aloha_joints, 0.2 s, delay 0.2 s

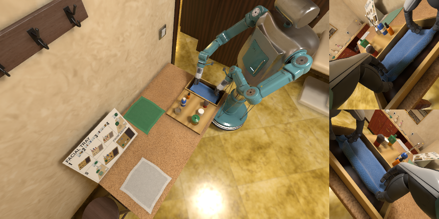R joints 32 22 -43 86 46 -58 -19, 482 -86 45, 0 0 -100, 59 81 0, 30, tips 15 24 124, 21 69 125, 4 69 126. L joints 60 15 -107 107 23 -103 131, 352 60 46, 0 0 -100, -87 -49 0, 31, tips 15 -24 124, 21 -70 126, 4 -70 125. Torso joints 389. Base. Camera 993 707 1223, -12 -45 -89, -97 25 1
[1.049, 0.254, -1.868, 1.870, 0.396, -1.799, 2.288, 0.32, 0.015, -0.024, 0.124, 0.021, -0.070, 0.126, 0.004, -0.070, 0.125, 0.566, 0.386, -0.755, 1.498, 0.808, -1.012, -0.338, 0.31, 0.015, 0.024, 0.124, 0.021, 0.069, 0.125, 0.004, 0.069, 0.126, 0.389, 0.000, 0.000, 0.000]

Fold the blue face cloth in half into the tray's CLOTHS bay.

[1.052, 0.242, -1.862, 1.896, 0.398, -1.844, 2.295, 0.31, 0.015, -0.023, 0.124, 0.021, -0.067, 0.125, 0.004, -0.070, 0.126, 0.562, 0.407, -0.748, 1.546, 0.809, -1.038, -0.316, 0.32, 0.015, 0.023, 0.124, 0.021, 0.070, 0.125, 0.004, 0.070, 0.125, 0.389, 0.000, 0.000, 0.000]
